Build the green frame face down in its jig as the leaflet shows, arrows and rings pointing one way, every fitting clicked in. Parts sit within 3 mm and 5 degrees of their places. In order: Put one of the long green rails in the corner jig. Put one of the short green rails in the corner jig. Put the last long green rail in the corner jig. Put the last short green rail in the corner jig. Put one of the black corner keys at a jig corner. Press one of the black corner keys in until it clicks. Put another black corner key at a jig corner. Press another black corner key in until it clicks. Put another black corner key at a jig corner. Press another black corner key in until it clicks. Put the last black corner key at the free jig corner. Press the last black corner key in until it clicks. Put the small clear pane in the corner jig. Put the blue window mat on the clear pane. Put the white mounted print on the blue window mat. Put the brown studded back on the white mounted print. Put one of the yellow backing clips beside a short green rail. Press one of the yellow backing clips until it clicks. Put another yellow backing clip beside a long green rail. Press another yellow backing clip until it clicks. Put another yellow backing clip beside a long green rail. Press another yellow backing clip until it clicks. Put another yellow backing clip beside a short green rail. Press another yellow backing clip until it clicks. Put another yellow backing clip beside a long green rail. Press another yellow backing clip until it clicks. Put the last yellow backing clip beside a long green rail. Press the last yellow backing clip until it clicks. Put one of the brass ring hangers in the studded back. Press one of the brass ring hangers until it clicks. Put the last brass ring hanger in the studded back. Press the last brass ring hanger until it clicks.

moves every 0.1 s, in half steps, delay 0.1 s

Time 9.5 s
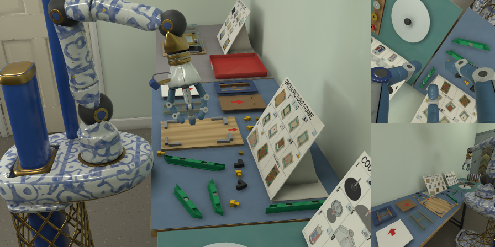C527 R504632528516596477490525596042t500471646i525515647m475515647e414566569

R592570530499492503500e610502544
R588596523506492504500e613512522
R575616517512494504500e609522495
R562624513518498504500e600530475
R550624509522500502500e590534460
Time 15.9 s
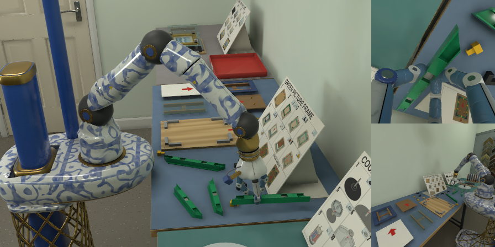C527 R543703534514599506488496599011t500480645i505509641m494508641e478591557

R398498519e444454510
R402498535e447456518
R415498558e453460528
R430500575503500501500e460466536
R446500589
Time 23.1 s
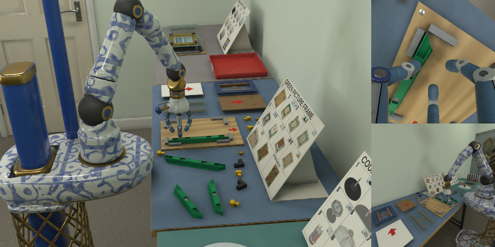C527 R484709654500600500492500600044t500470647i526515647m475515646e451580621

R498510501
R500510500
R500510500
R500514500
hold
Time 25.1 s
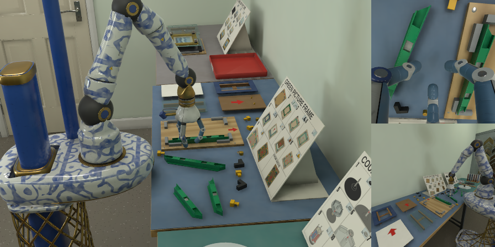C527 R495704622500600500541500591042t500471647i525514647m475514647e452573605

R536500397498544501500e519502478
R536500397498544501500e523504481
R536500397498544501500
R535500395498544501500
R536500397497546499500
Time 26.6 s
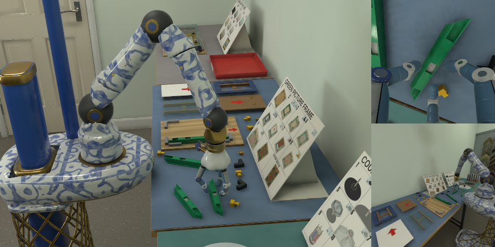C527 R517712558499600501599501513042t500471647i525514647m475514647e476584585

hold
R503512501497500499500
R503526501
R501528502
R500522500
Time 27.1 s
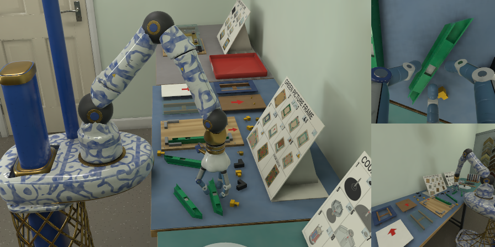C527 R517714558500600500599500513042t500471647i525514647m475514647e478585585

hold
R500504500
hold
hold
Rt500503500i497498500m503498500
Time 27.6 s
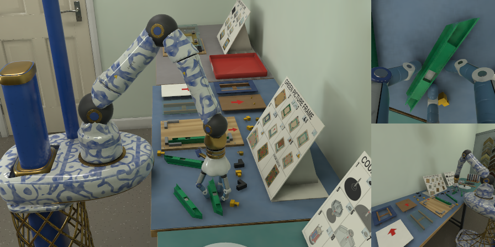C527 R517718558500600500599500513042t500471647i525514647m475514647e480587584

Rt500508500i492496500m508496500
Rt500505500i497498499m504498499
Rt500508498i490494496m511494496
Rt500502500i498499500m502499500
Ri497499501m503498501
Rt500499500i504502501m502498501
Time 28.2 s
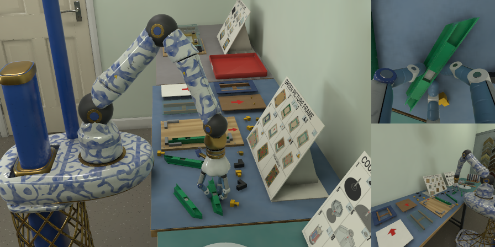C527 R517718558500600500599500513024t500478646i517510645m484510645e480587584

Rt500509496i490494495m510494495
Rt500519491i479487486m521487486
Rt500526485i471482478m527483478
R500494500t500526485i480484484m520484483
R501476502i483485486m518484484e487488516
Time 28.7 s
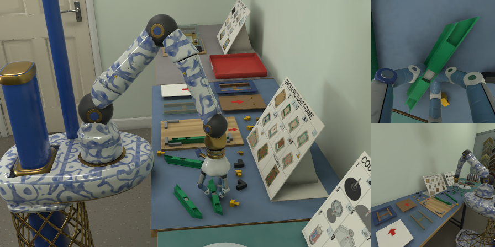C527 R517717558500600500599500513011t500480645i506508641m495508641e479587585

R499456509t500525486i482484485
R501444532
R504446556
R506462583500502500500
R506482602
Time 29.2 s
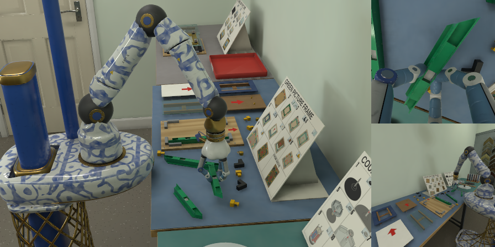C527 R518705567500600500599500513011t500480645i505509641m494508641e472581591

R508494608
R509498610
R507500610500502500500
R507500610e487510556
R507498610e487514556
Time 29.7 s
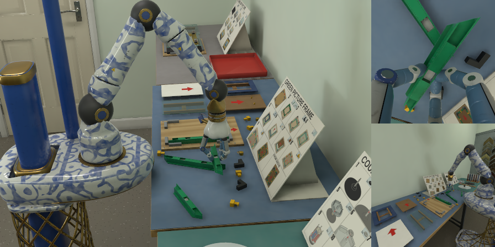C527 R520704596500600499599500511011t500480645i505509641m494508641e466580605

R507498610503502501500
R507500609
R508500608
R508500608
R507498609
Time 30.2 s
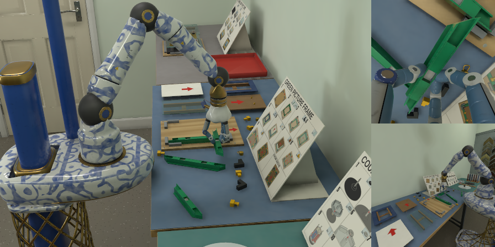C527 R522704626499600499599501510011t500480645i505509641m494508641e463585619

R507498610502502499500
R509498610e492534552
R508500608
R508500606
R507500593501502497500
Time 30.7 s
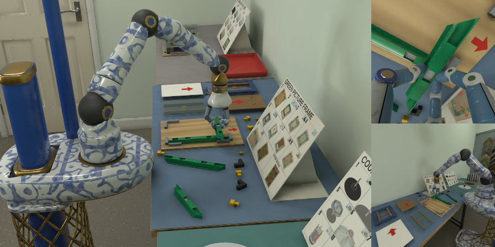C527 R525704656499600499600501509011t500480645i505509641m494508641e461593633

R504504580
R504512556
R503520535
R504514516
hold
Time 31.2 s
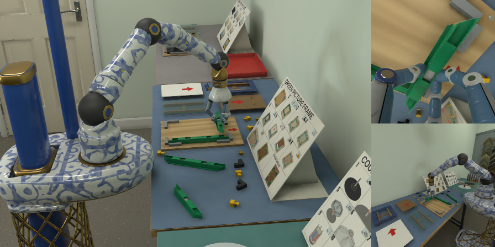C527 R526708673500600499600500508011t500480645i505509641m494508641e462603641

hold
R499498498
R500500500
R506500500501500502500
R515502499501498504500
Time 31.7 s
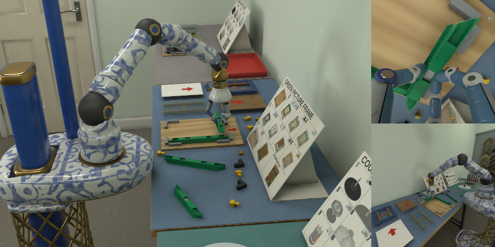C527 R526708673500600500600500508011t500480645i505509641m494508641e462603641

R519504499501498504500
R518504502501498504500
R518504502503498503500
R517504500503500503500
R510508498
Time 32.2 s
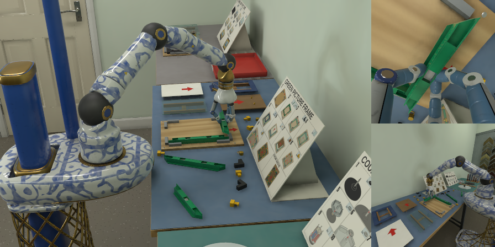C527 R531709673496600502599504510011t500480645i505509641m494508641e469608640

R504514499
R500514500
R498514501
R496514501
R496514500
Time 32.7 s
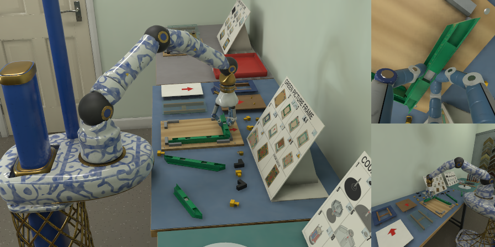C527 R531713673496600502599504509011t500480645i505509641m494508641e470609640

R496512500
R497512499
R500510500
R500506500
hold
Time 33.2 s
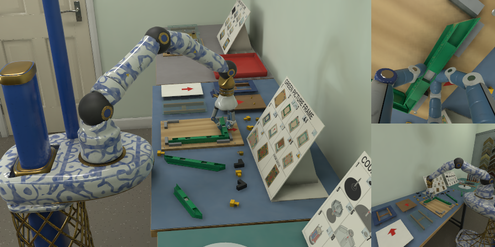C527 R531716673496600502599504509011t500480645i505508641m494508641e470611641

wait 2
Rt500513494i491492493m510492493
Rt500501500i499500500m501500500
Rt500499500i501500500m499500500
Rt500499500i501501500m499501500
Rt500498499i501500499m498500499
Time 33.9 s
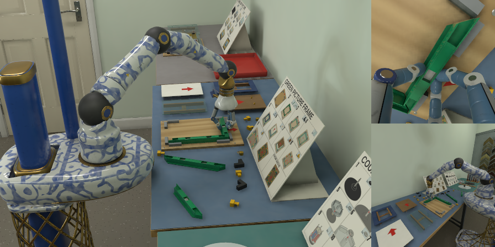C527 R531716673496600502599504509015t500478646i507510642m493510642e470611641

Rt500498500i502501500m498501500
Rt500491500i513505502m488504502
Ri517505504m486505504
Rt500495501i514504504m487504504
Rt500500501i508502503m491502503
R500488500i504501501m495501501
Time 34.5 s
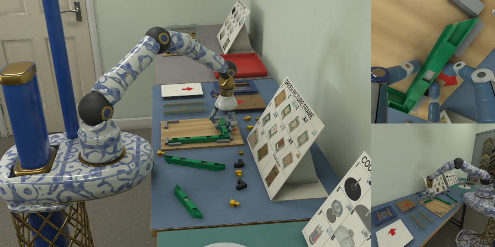C527 R531716673496600502599504509039t500469646i521514645m480514645e470611641

R499468498
R493454486500512500500i502500500
R483450466500534500500m499500500
R474458448500552500500e459448488
R466476432498560501500
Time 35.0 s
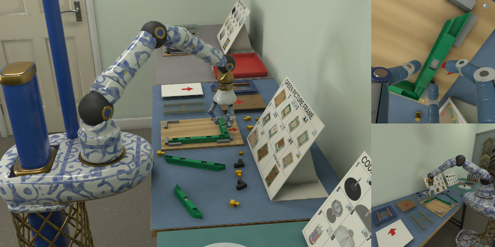C527 R529707670497600503600504498043t500471647i526515646m475515646e466603638

R460490423498564501500
R460498421498564501500
R458500422496564501500
R459500424496564501500
R460500421498564501500
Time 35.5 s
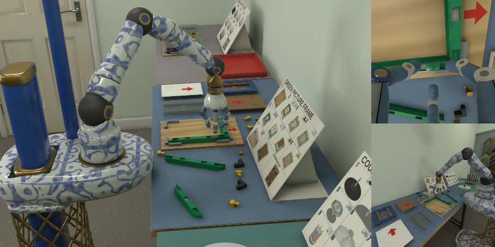C527 R519704650499600503582503442044t500471647i526515646m474515647e456591634

R459502419496564501500
R460502421496566501500e474480493
R459500424496564501500
R458502422496564501500
R460504421497564503500
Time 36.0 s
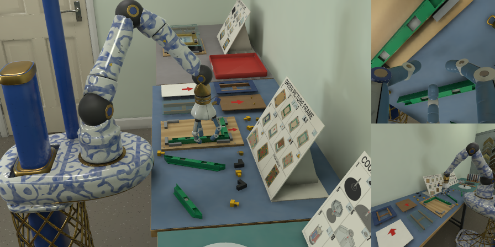C527 R507704626501600502528501404044t500471647i526515646m474515647e448582628

R464508426497562503500
R466518432496560501500
R474528448496550501500
R486534469498538501500
R494528485498524501500t500499500
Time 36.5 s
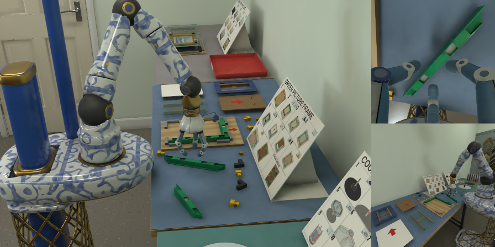C527 R498708610500600500478500402044t500471647i526515646m474515647e449582626

R498512494498510501500
R497502499
hold
hold
R502514499502500499500t500502500i499499500m502499500e510510505
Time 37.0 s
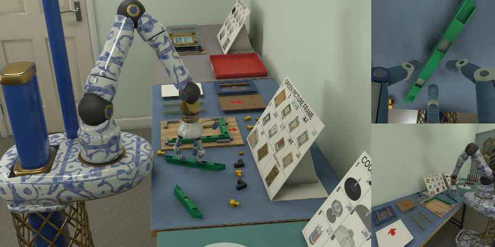C527 R497711608499600499467499406044t500470647i526515646m474515647e451584628

R504526499t500506498i494497498m506496498
R504528499t500501500i499500500m500499500
R502522499m499501500
hold
hold
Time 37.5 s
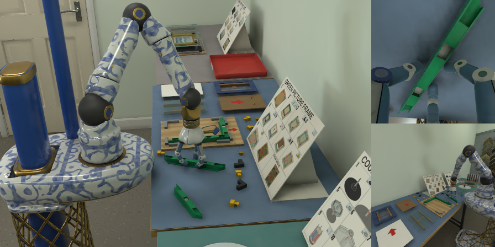C527 R498717607499600500467499406039t500472646i524514646m476513646e456587629

R500500500
hold
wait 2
Rt500506500i496497501m504497501
Rt500512500i492495501m509495501
Rt500508500m507496500
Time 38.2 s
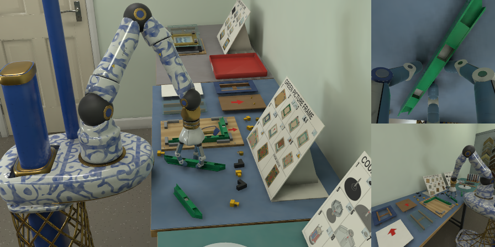C527 R498717607500600500467500406037t500474647i523514647m477514647e456587629

Rt500508497i490494496m510494496
Rt500515492i481488489m519488489
Rt500524486i473483480m527483480
R498488501t500526484i477483482m523483482
R499468503t500528484i486483488m514483488
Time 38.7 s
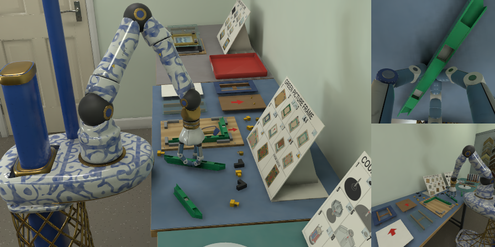C527 R498717607500600500467500406012t500481646i506509641m494509641e456587629

R499452515500498500500t500527485i483484486m517484486
R501446536500494500500t500526486
R502452561500490500500i483483485
R502470585500486500500
R502486597500486500500t500525486i484483485m515483486
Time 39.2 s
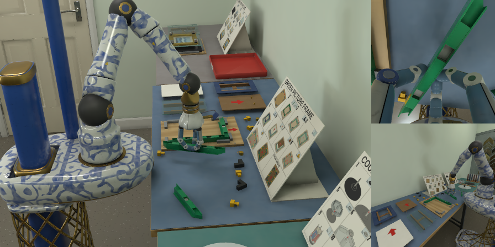C527 R498705618500600500472500404011t500482646i506509642m495510642e445582628

R502494602501486502500t500524487i485483486
R503498604501486502500t500523487i485484487m514483487e477526541
R503498604500486500500e479528540
R503498604502486499500t500523488i486483487m513483488e482528537
R502498602502486499500e487528533
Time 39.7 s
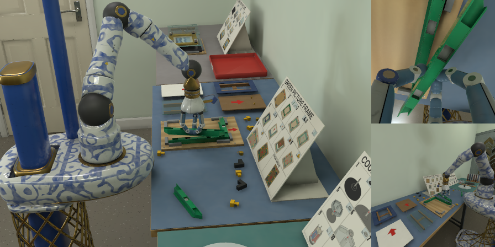C527 R499704646499600499486499401011t500481646i506509642m495509642e437588639

R502500602502486499500e490532531
R503500604502486499500t500523488i485486487m515486487
R504498601502486499500t500522488i486486488m514486488
R503498599502486499500
R502500591502488499500t500522489i486486489m513486489
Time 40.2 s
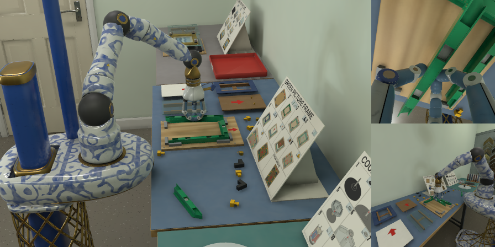C527 R499704677500600499500499400011t500481646i506509642m495509642e435599649

R502502580503490501500
R502508561503492501500t500521489
R503516537502494499500i487487489m513487489
R501516521502496499500m512487490
Rt500520490i488487490
